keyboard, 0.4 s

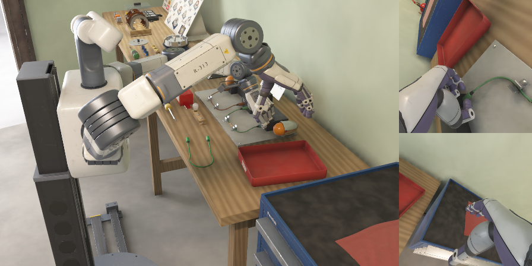R 183 483 922, 0 100 0, 99 0 17, 96, tips 15 -12 123, 21 106 124, 4 106 125, -13 107 122, -28 104 102. L 221 815 1451, 27 95 14, -32 -5 95, 10, tips 17 -29 107, 18 -65 108, 6 -43 74, -10 -40 66, -21 -39 60. Base. Camera 839, -1 50 86, 100 2 0

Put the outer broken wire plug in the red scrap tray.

L> d2 f10 w1 k1 j1
